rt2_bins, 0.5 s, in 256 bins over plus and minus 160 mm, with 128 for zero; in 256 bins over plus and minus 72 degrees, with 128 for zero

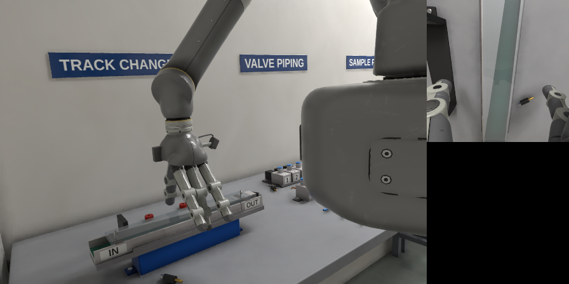R 504 -157 104, 0 0 -100, -90 44 0, 152, tips 0 -91 177, 30 124 157, 0 88 179, -30 124 158. Base. Camera 111 346 361, 51 -84 -17, -86 -51 -7

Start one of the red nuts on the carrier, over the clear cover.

0 151 100 150 128 128 90 58 128 137 128 128 128 128 128 116 128 128 128 128 128 128 128
